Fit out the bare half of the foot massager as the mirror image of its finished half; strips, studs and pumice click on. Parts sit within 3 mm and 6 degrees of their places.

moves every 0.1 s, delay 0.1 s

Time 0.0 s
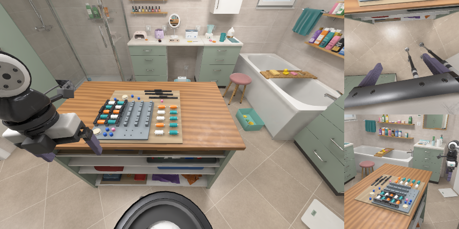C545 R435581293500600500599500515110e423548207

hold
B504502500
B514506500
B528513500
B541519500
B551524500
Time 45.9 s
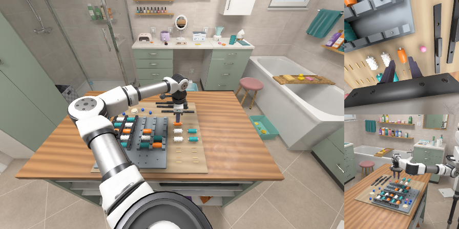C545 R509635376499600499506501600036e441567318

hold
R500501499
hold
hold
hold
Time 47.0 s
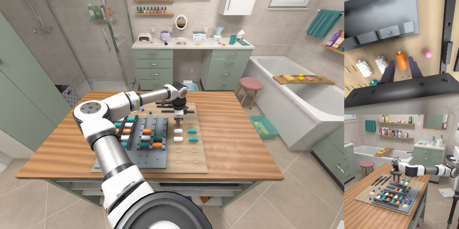C545 R509644376500600500501500600036e440572318

hold
R500500500500500500464
hold
hold
hold
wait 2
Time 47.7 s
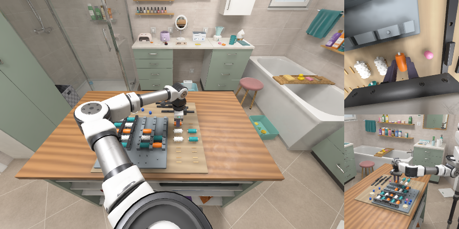C545 R509644376500600500501500600024e440572318

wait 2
R500492500500500499500
R498483499
R490471493500500497500
R481466487500500495500
R470468480500500494500
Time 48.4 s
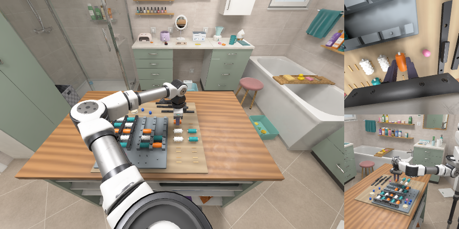C545 R506636374503600500501500600024e435568313

R464475475500500494500
R463484474500500494500
R465491476499500495500
R469498479499500496500
R474503483499500497500
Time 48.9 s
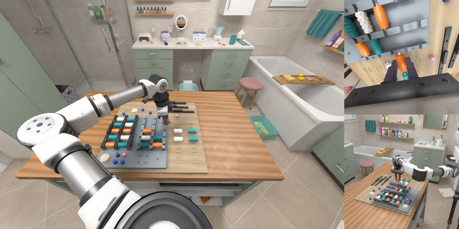C545 R489627363512599500501500600024e420567294

R483508489500500497500
R491512494
R497512498
R500509499
R500504500
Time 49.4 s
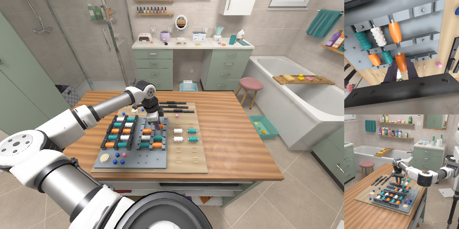C545 R483631358516599500501500600024e416570288

hold
hold
hold
R498504500
R497509501
R496511501
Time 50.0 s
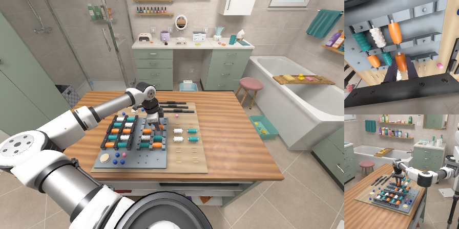C545 R482633359516599500501500600024e416571288

R496511500500500501500
R498510500500500506500
R500511500500500511500
R500511500500500512500e509491515
R500509500500500509500e507497512
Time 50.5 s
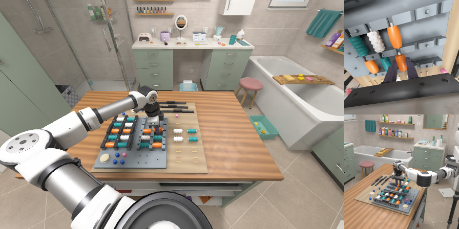C545 R482638359506600500501500600024e418570292

R499505500500500505500
hold
hold
R500500500500499500510
R500500500500500500507
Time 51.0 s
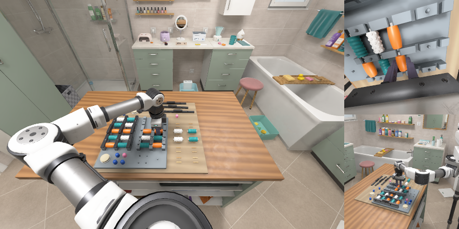C545 R482640359500600500501500600024e419570294

R500500500500500500500
hold
hold
hold
hold
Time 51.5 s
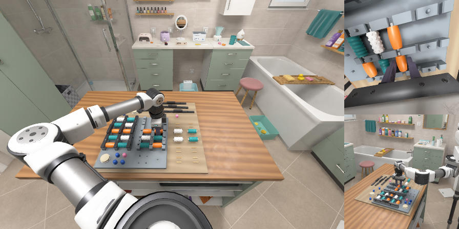C545 R482640359500600500501500600031e420570294

hold
R500492500
R501484500500500500505
R505476498
R513474495
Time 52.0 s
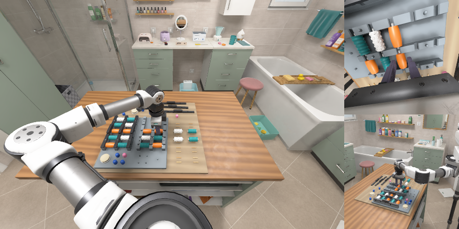C545 R482635358500600500501500600035e420567293

R528479490500499500500
R540488485
R544497483
R541502484
R535507487499499500500
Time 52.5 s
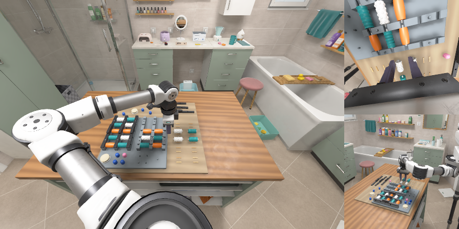C545 R500630352500600500500500600036e425563301

R528510489
R519513493500499499500
R510514497
R503512499
R501509499
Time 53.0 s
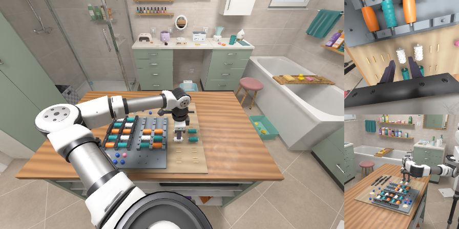C545 R508635349500600500499500600036e429565306

R500504500
hold
hold
R500510500500502500500
R501520500500503500500
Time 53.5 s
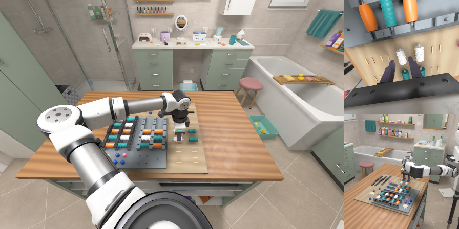C545 R508637349500600500499500600036e429566306

R501523500
R500517500
R500509500
R500503500
hold
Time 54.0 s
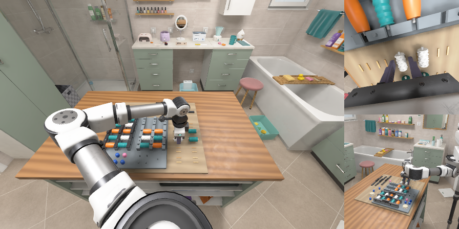C545 R509645349500600500501500600036e429570307

R500500500500500500464
hold
hold
hold
hold
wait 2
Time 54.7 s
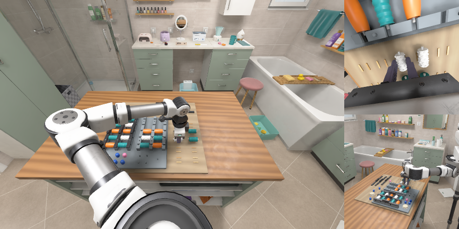C545 R509645348500600500501500600024e429570307

hold
R499491500
R497480502
R487468507500500498500
R475462513500500496500
R462465519500500495500
R456471522500500495500
